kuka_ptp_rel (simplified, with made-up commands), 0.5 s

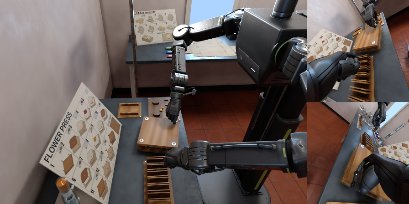R joints 68 32 -108 107 45 -34 26, 405 6 55, 0 0 -100, 37 93 0, 6, tips 15 25 90, 15 51 92, 6 37 55, -8 35 49, -18 34 44. L joints 90 74 -121 102 115 -30 -51, 454 310 123, 0 0 -100, -54 84 0, 0, tips 28 -66 79, 24 -93 101, 4 -33 54, -8 -32 50, -18 -31 46. Torso joints 763. Base. Camera 564 719 736, -6 -79 -61, -100 7 0

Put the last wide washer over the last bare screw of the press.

R: PTP_REL {A1 -0.05, A2 -0.06, A3 -0.01, A4 -0.14, A5 0.02, A6 0.07, A7 -0.07}
R: GRIP(14.7)
R: SET_thumb({thumb_x -0.2, thumb_y -8.9, thumb_z 1.1})
R: SET_index({index_x -1.7, index_y 11.9, index_z 1.8})
R: SET_middle({middle_x 0.0, middle_y 0.0, middle_z 3.1})
R: SET_ring({ring_x 0.1, ring_y -1.5, ring_z 2.8})
R: SET_little({little_x -0.3, little_y -1.2, little_z 1.0})
